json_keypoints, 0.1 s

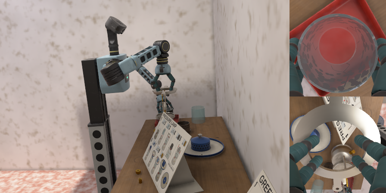R 355 -341 1150, 0 0 -100, -100 9 1, 51, tips 19 -35 131, 19 32 131, -19 31 131, -19 -33 131. L 359 299 849, 27 -24 -93, -65 -76 1, 111, tips 19 63 132, 19 -64 132, -19 -60 132, -19 61 132. Base. Camera 342 -1699 1414, -7 97 -21, 99 5 -9
{"right": {"points": [355.5, -341.8, 1270.5, 390.1, -344.6, 1150.3, 319.8, -338.2, 1150.7], "thumb": [18.5, -34.6, 131.1], "index": [18.6, 32.2, 130.5], "middle": [-18.6, 31.2, 130.6], "ring": [-18.6, -33.5, 131.0]}, "left": {"points": [326.4, 328.3, 960.8, 316.3, 249.5, 849.5, 401.1, 349.3, 848.3], "thumb": [19.0, 63.4, 132.0], "index": [18.6, -63.7, 132.0], "middle": [-18.6, -60.4, 131.5], "ring": [-18.6, 61.3, 131.7]}, "base": [0.0, 0.0, 0.000]}

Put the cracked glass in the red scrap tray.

{"right": {"points": [355.4, -341.6, 1271.0, 420.3, -347.1, 1150.7, 289.4, -335.1, 1151.4], "thumb": [24.5, -69.6, 125.1], "index": [18.6, 80.3, 119.5], "middle": [-18.6, 79.4, 119.9], "ring": [-18.6, -79.5, 120.4]}, "left": {"points": [326.4, 328.3, 963.4, 321.1, 255.3, 852.0, 396.2, 343.7, 850.9], "thumb": [18.5, 62.0, 132.3], "index": [18.6, -60.9, 133.0], "middle": [-18.6, -60.3, 131.6], "ring": [-18.6, 61.2, 131.7]}, "base": [0.1, 0.0, 0.000]}
